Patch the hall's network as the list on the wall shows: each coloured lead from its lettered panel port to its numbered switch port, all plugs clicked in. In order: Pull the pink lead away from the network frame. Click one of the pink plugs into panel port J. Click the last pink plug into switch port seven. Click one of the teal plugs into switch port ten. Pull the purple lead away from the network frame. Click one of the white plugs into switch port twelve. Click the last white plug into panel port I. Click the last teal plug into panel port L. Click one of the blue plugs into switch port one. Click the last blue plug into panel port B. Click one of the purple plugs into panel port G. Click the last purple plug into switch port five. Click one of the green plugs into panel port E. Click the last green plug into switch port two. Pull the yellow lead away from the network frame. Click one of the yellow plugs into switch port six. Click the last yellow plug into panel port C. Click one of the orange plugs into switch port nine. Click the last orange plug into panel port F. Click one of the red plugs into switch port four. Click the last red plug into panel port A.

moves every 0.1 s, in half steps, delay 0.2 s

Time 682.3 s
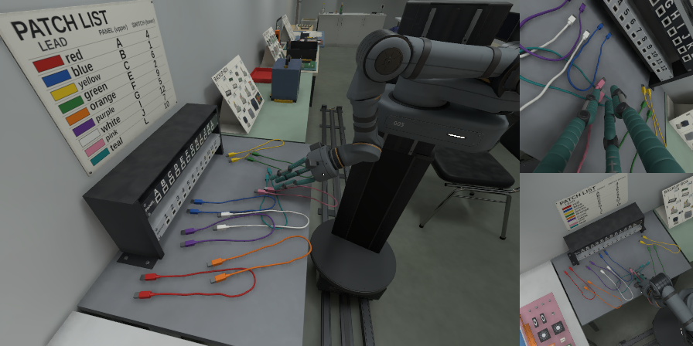C539 R515630406416552517449415510025e566534395

R498530501501498504493
R501518502e478532515
R501510502e473520516
R498506500
R498504500500500500482
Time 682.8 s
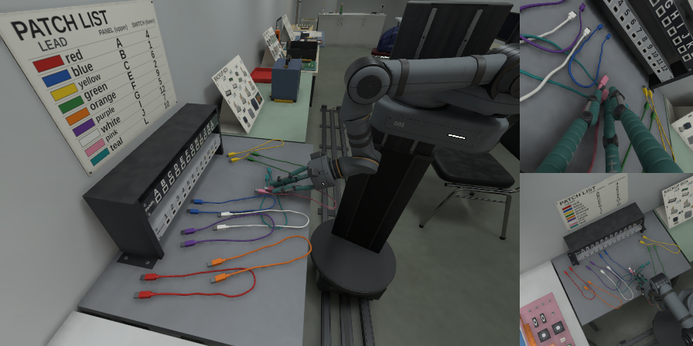C539 R514636406413547516454412508018e562545398

hold
hold
R500502500
hold
hold
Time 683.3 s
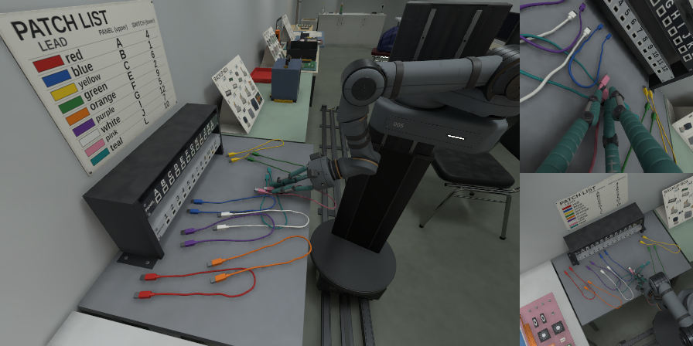C539 R514636406413546516454411508016e562545398

hold
hold
hold
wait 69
R502500500
R504492501499500489500e485472509
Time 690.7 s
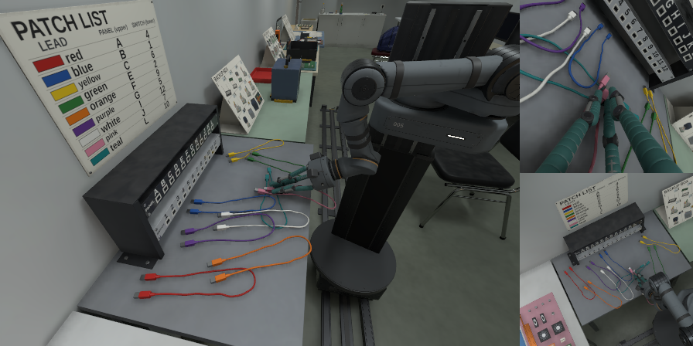C539 R514636406413547516454411508016e562545398

R504482499497500481500
R502472499495500472500
R509464498494500467500
R509458498493500469500
R501460502494500474500
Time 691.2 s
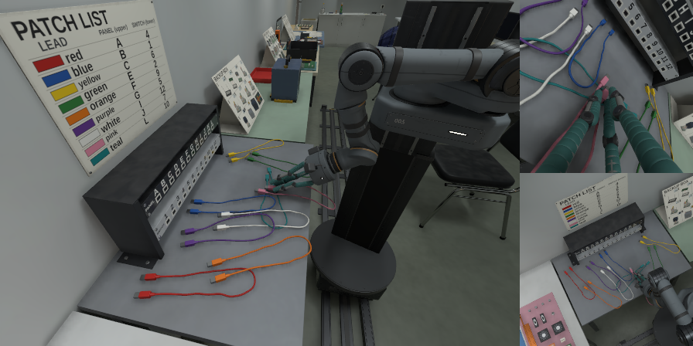C539 R515632406421560515441420511016e557528399

R482454514497498489500
R461444525501500504500
R443438537503502519500e484476531
R432438543505502530500
R423440545507500531500
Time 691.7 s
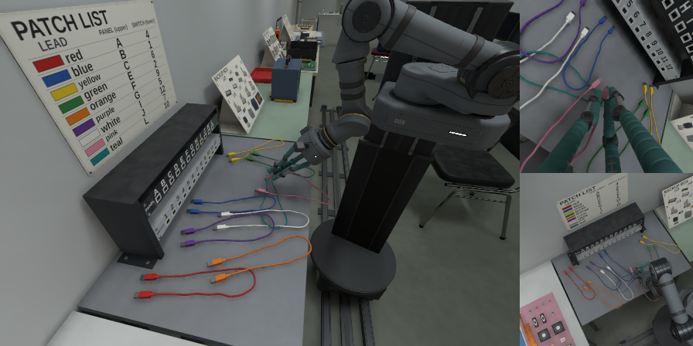C539 R510619410428568514433427512016e555510403

R425436545506500526500
R427436546503502519500
R425438543503502513500
R423444543502502509500
R426452541
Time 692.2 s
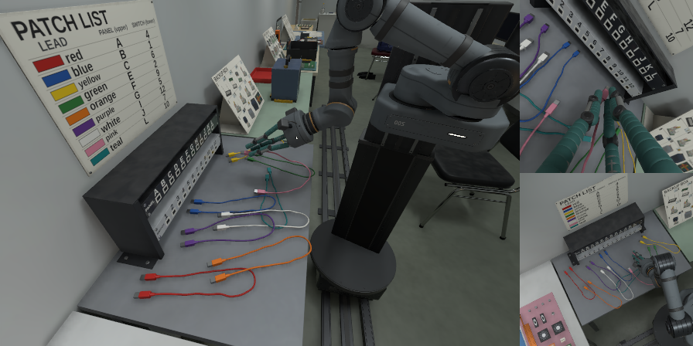C539 R490602422415550518451413510016e555505408

R430474534501500502500
R434496527
R442514518
R454522511
R476514504
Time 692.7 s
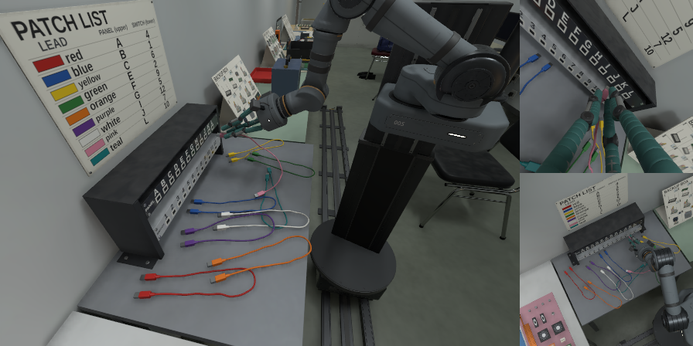C539 R471595431414547519454412509016e549504409

R494506500
hold
hold
hold
hold
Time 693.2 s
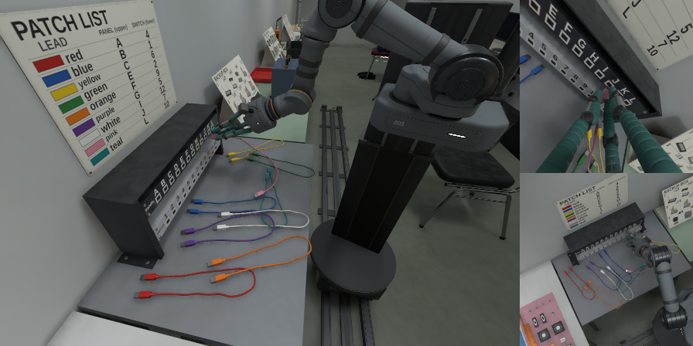C539 R466597432414547519454412509016e546507410

hold
hold
R500502498
hold
hold
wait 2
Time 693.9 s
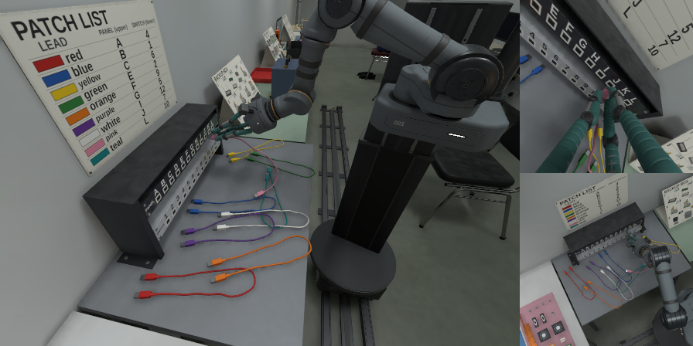C539 R466598431414547519454412509016e546507409

hold
R493498502496502499500
R486496505494504499500
R484496504
R489498503498500500500
R491498504
R493500504
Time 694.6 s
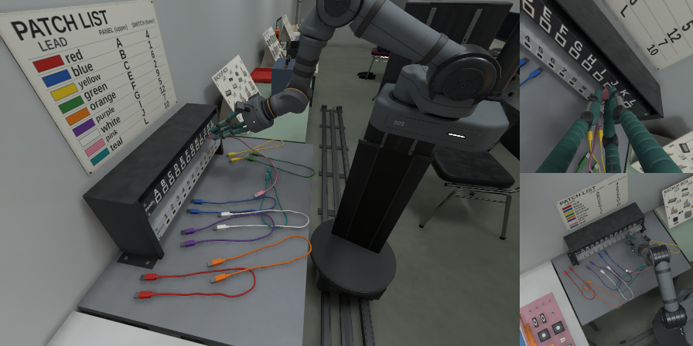C539 R464597432414548519453412512016e545506409

R493500502
R493500502
hold
hold
hold
hold
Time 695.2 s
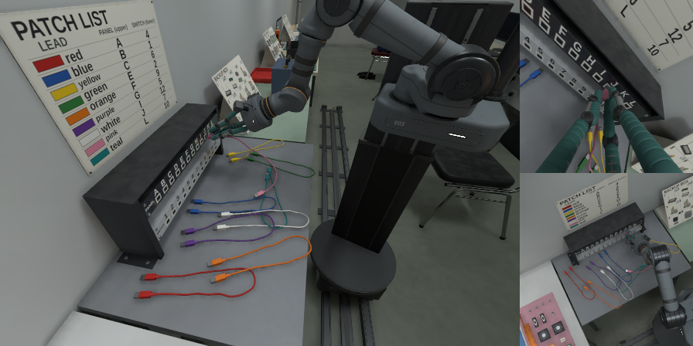C539 R463597432415549518453413513016e545506409

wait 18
R500500502
R504500501
R508500502
R507502506496500501500
R499502506
R491502504
R489500501
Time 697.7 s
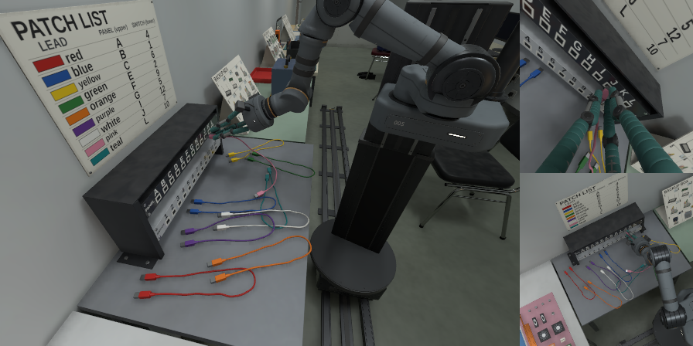C539 R464597433414548518454413514016e545506410

R485498502
hold
hold
R485500502501500502500
hold
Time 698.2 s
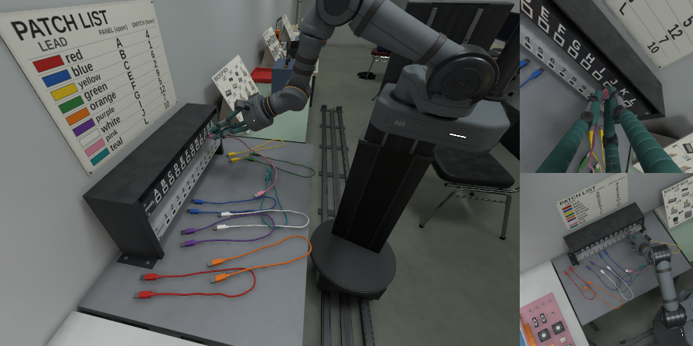C539 R464597433415550517452413515016e545506411

hold
hold
hold
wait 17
R494498500
R500498498
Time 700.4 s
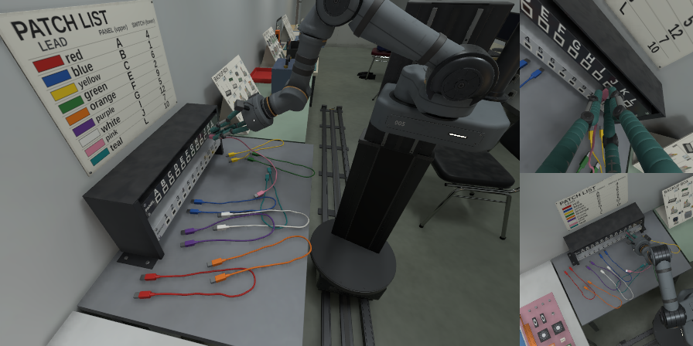C539 R464598433415550517452413515016e545506410

R501498496502496499500
R500500494501494494500
R495500497501496494500
R492500500
R491500502
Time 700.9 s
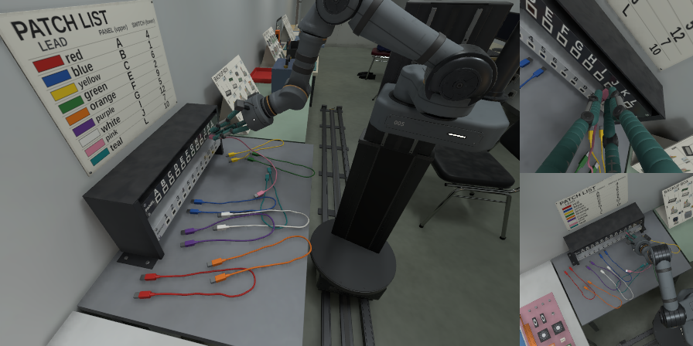C539 R464597432416551516450414512016e545505410

R493500502
R491500502
hold
hold
hold
hold
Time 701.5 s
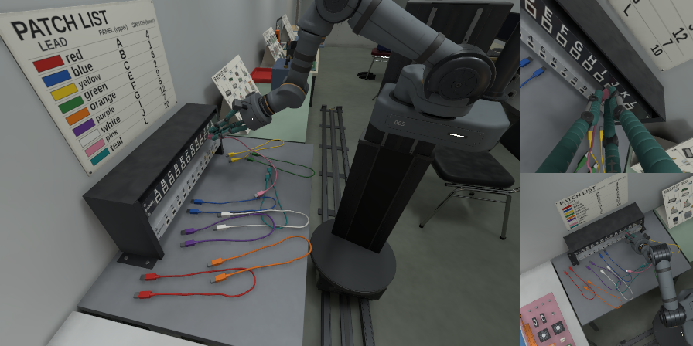C539 R463597432416552516449415512016e545504410

R487502503
R480502505
R476500504
R478500505
R474498506
R469500507
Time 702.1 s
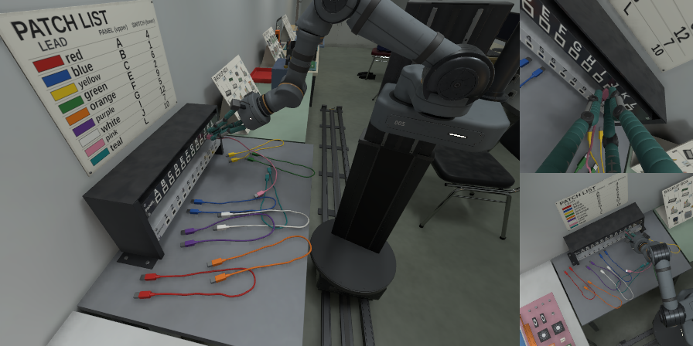C539 R462598432417553516449415513016e544505410

R467500506
R469500507
R467500508
R467502506
R496504501500500498510
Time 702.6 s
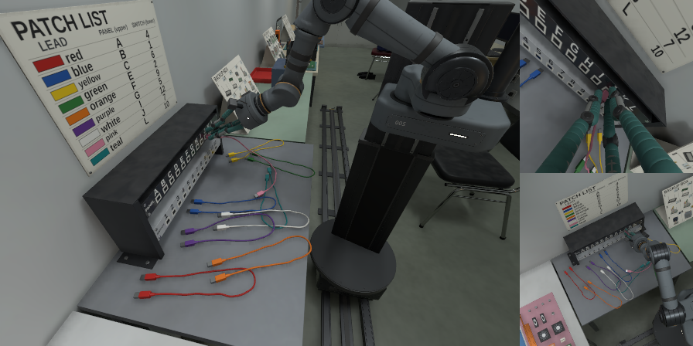C539 R459597433416553516449415513016e542505410

hold
hold
R493504502500500500494
hold
hold
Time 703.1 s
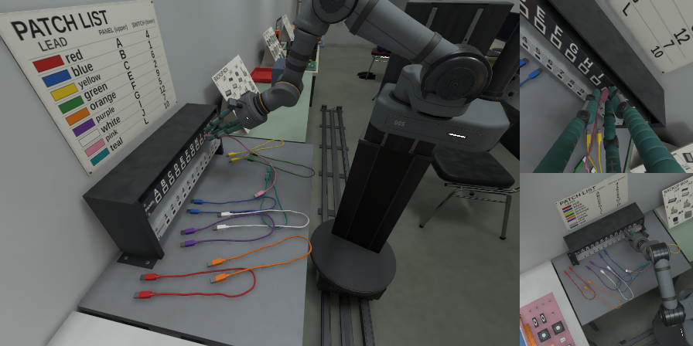C539 R460597433417553516449415512025e543505410

hold
R498502500500500500500
hold
hold
hold
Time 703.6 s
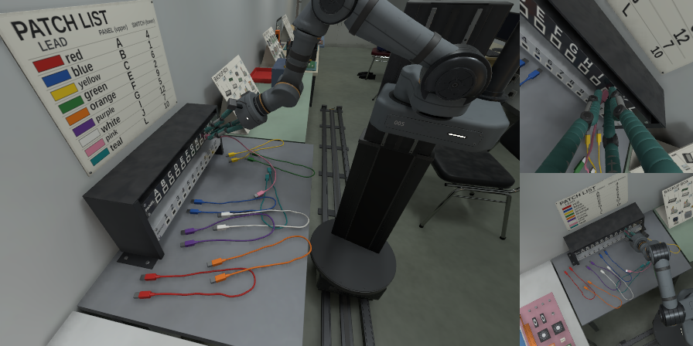C539 R459597433416552516449415512017e543505410

R498502501500500500506
hold
hold
hold
R498500500
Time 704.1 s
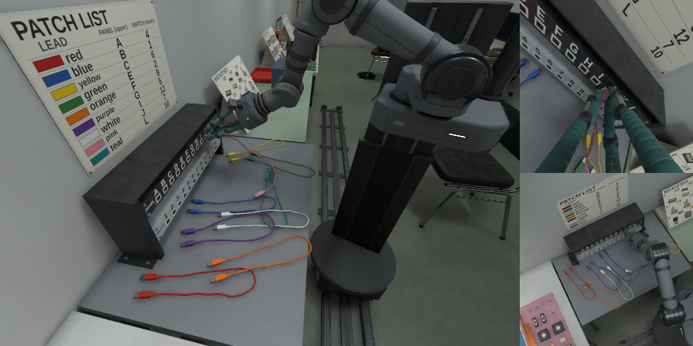C539 R460597433416552516449415512023e543505411

R516490496499500498500
R537480491
R565478481500494500500
R583488473500484502506
R584512470500474502500
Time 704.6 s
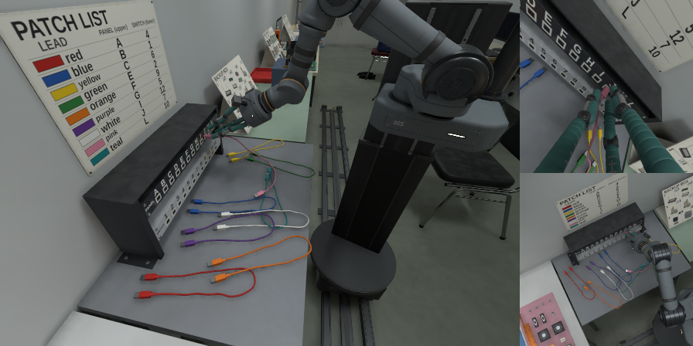C539 R467594431416553514448415511023e548500410

R574536467499468504500
R567550463499464504500
R569552462499462504500
R571552462499460504500
R571550464499460504500
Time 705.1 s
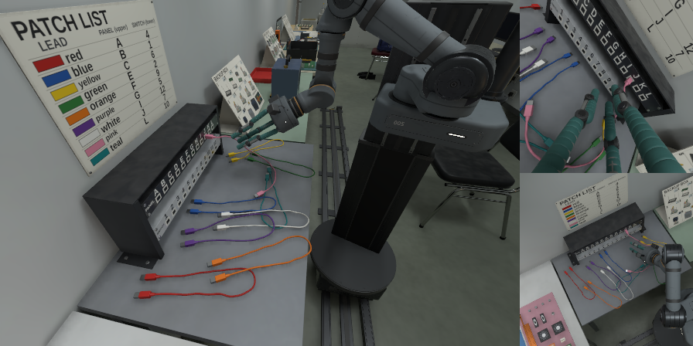C539 R487602422414550490450414496029e555506425

R568550466499460504500e515556603
R569550464500462502500e510560608
R568554466498462501500
R567560463500462502500e528572571
R549562469500470502500
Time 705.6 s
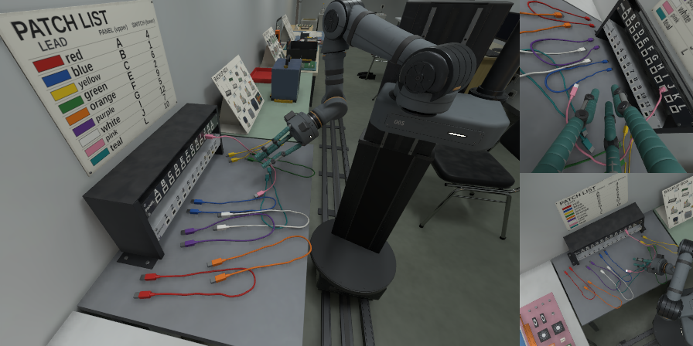C539 R506616413421548462457412480029e561522449

R522560477500480500500
R507542487
R503516495500496498500
hold
hold
